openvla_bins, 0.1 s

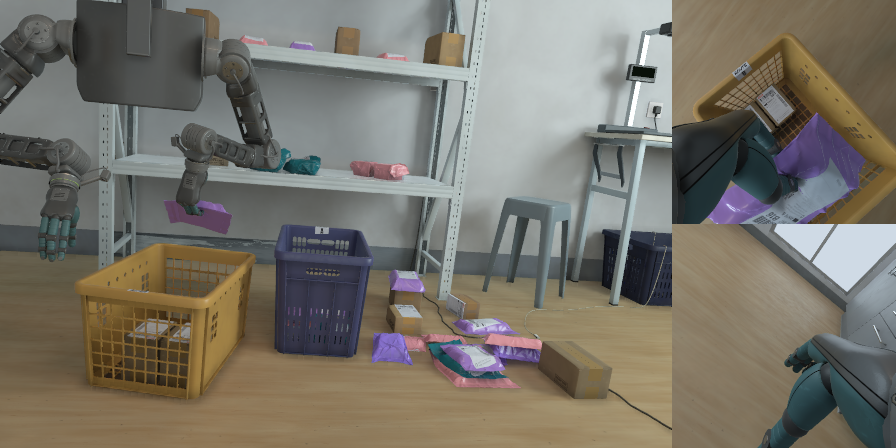R -613 56 1168, -9 98 19, 23 20 -95, 96, tips 15 -12 123, 21 106 124, 4 106 125, -13 107 122. L -414 -45 1498, -1 53 85, 30 -81 50, 1, tips 16 -32 124, 21 -49 125, 5 -46 125, -13 -50 123. Base. Camera 737, 9 -98 -19

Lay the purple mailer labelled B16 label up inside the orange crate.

128 128 128 128 128 128 255 128 128 128 128 128 128 128 128 128 128 128 128 128 128 128 128 128 128 0 128 128 128 128 128 128 128 128 128 128 128 128 128 126 127
